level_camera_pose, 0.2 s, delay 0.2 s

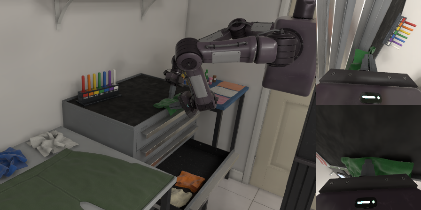R 109 567 1469, -16 84 -52, 70 47 54, 0. L 109 554 1308, -71 44 55, -53 -85 -2, 2. Base. Camera 1545, 3 39 92, 100 -7 0
R527642617484584448570547554000 L527638577429544555447415498002 B500500500

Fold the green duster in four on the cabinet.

R526642618483584448570547554000 L526638577428543555447415498000
